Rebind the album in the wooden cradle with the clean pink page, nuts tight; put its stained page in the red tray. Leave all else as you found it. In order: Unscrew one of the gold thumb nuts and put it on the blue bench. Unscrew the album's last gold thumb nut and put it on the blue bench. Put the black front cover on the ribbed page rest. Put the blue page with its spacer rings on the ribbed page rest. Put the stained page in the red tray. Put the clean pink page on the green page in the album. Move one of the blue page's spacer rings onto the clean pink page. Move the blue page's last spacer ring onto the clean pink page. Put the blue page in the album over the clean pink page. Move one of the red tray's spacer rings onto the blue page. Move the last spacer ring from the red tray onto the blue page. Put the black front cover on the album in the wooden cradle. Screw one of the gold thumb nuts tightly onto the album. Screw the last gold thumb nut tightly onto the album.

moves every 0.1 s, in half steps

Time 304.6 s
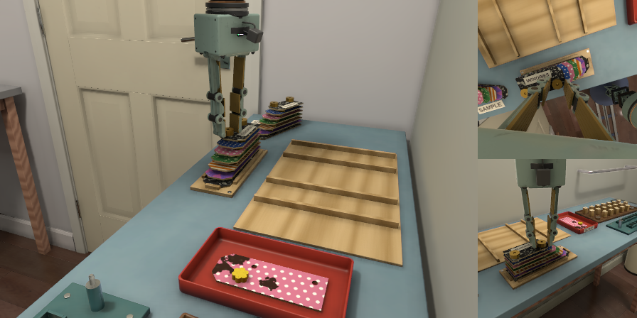C524 R497566458500600500428500430038e424398417

R500502500500416500500
R500500500500416500500
R500500500500416500500
R500500500500416500500
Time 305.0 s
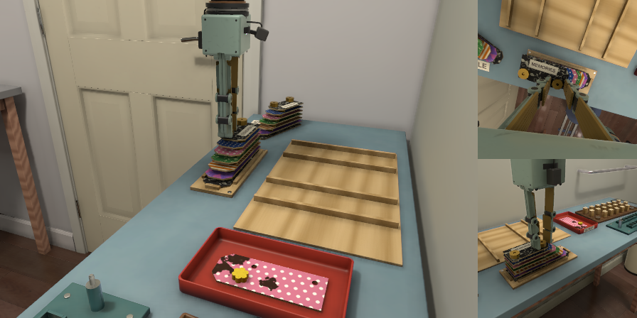C524 R497566458500600500488500401038e424398417

R500500500500416500500
R500500500500430500500
R500500500500462500500
hold
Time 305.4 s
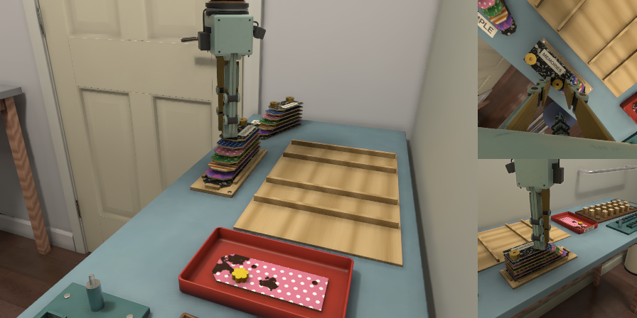C524 R497566458500600500528500404038e424398417

hold
R500500500500502500479
hold
hold
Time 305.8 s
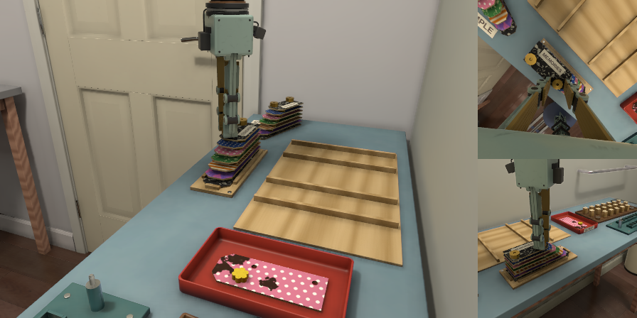C524 R497566458500600500527500404035e424398417

hold
hold
hold
hold
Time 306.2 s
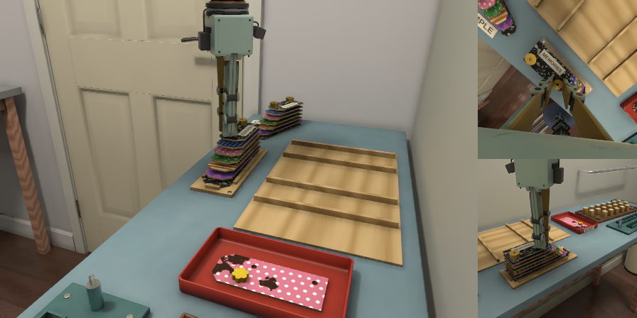C524 R497566458500600500527500404027e424398417

hold
R500500500500516500500
R500500500500546500500
R500500500500572500500
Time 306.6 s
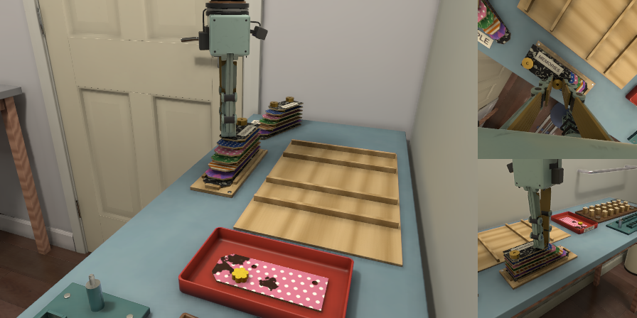C524 R497566458500600500507500400027e424398417

R500500500500584500500
R500500500500586500500
R500500500500584500500
R500500500500584500500
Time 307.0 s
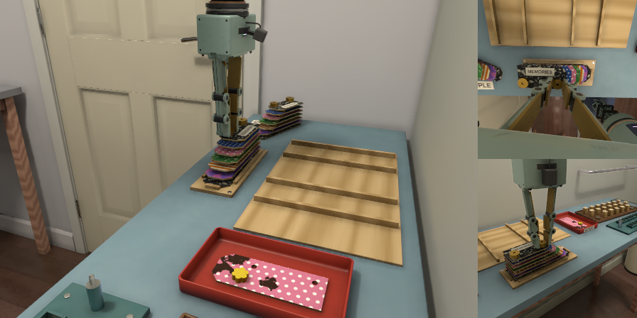C524 R497566458500600500448500414027e424398417

R500500500500584500500
R500500500500584500500
R500500500500584500500
R500500500500584500500
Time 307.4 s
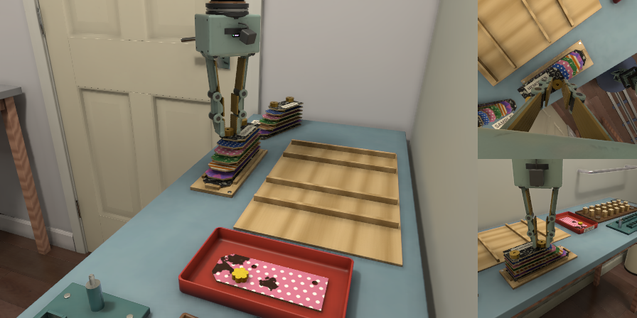C524 R497566458500600500409500459027e424398417

R500500500500584500500
R500500500500584500500
R499500498500584500500
R499500498500584500500
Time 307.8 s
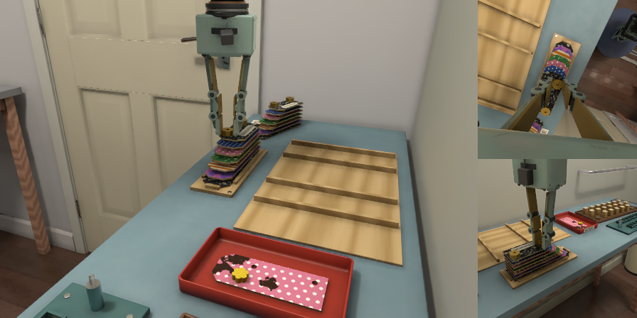C524 R497566458500600500402500519027e424398417

R500500500500584500500
R501500502500584500500
R500500500500584500500
R500500500500584500500
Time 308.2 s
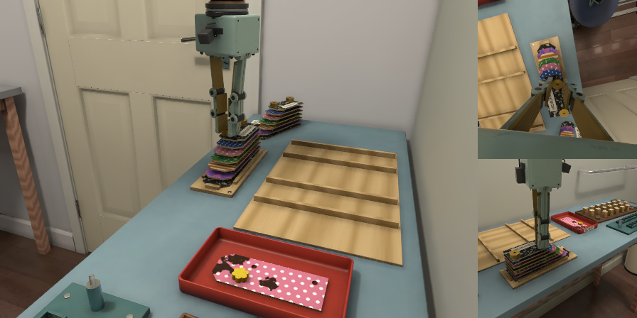C524 R497566458500600500430500571027e424398417

R500500500500584500500
R500500500500584500500
R500500500500584500500
R500500500500586500500
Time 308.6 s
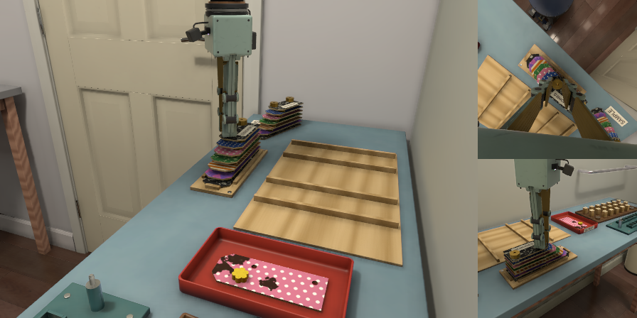C524 R497566458500600500483500599027e424398417

R500500500500584500500
R500500500500584500500
R500500500500584500500
R500500500500584500500
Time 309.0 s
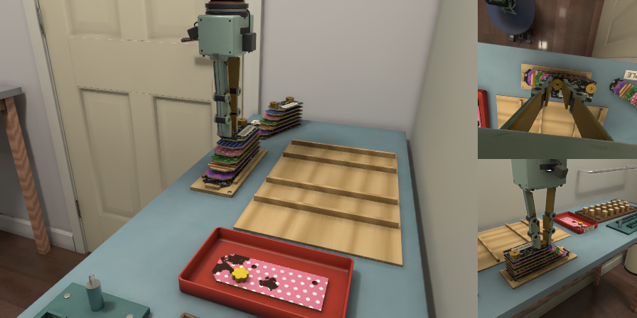C524 R497566458500600500542500591027e424398417

R500500500500584500500
R500500500500584500500
R500500500500584500500
R500500500500584500500
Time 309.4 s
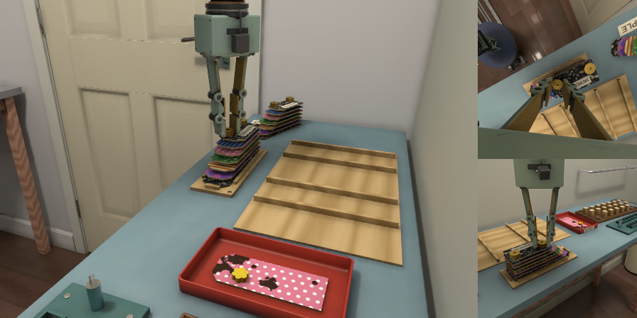C524 R497566458500600500582500557027e424398417

R500500500500584500500
R500500500500586500500
R500500500500584500500
R500500500500584500500
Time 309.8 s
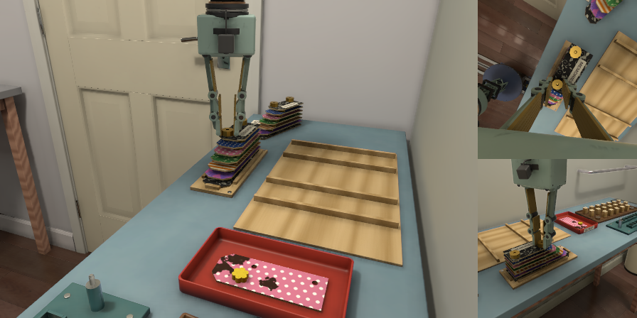C524 R497566458500600500600500492027e424398417

R500500500500584500500
R500500500500584500500
R500500500500584500500
R500500500500578500500
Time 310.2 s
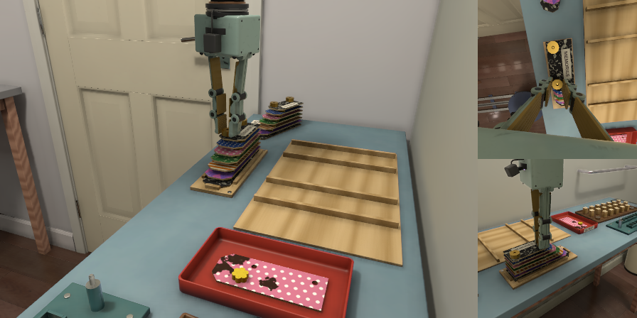C524 R497566458500600500577500437027e424398417

R500500500500550500500
R500500500500520500500
hold
hold
R500500500500500500511
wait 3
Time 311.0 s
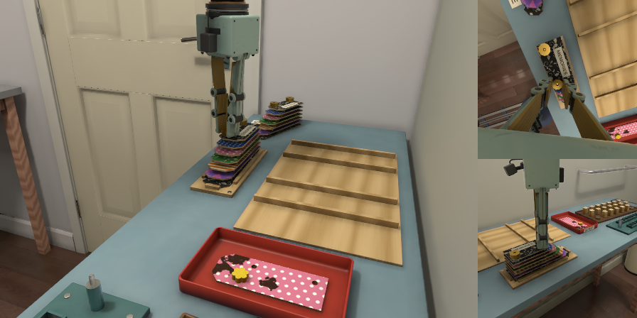C524 R497566458500600500567500426027e424398417

hold
hold
hold
hold
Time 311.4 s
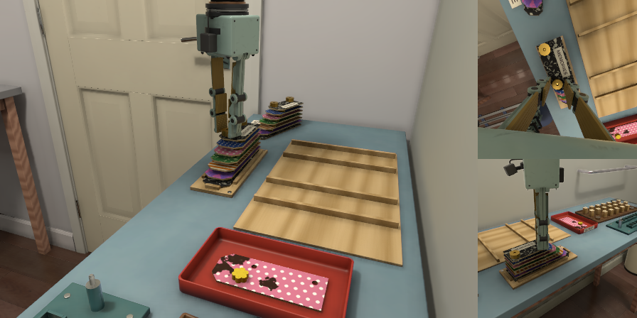C524 R497566458500600500567500426038e424398417

R500500500500494500500
R500500500500466500500
R500500500500436500500
R500500500500418500500
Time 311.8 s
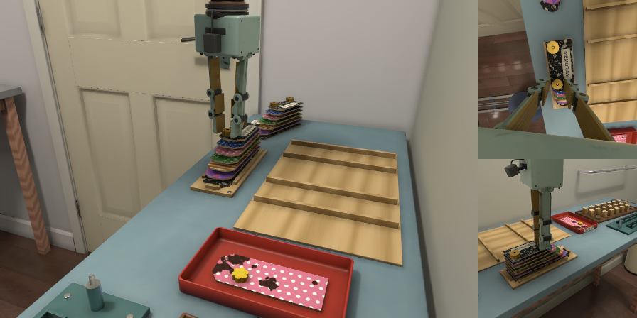C524 R497566458500600500582500442038e424398417

R500500500500416500500
R500500500500416500500
R500500500500416500500
R500500500500416500500
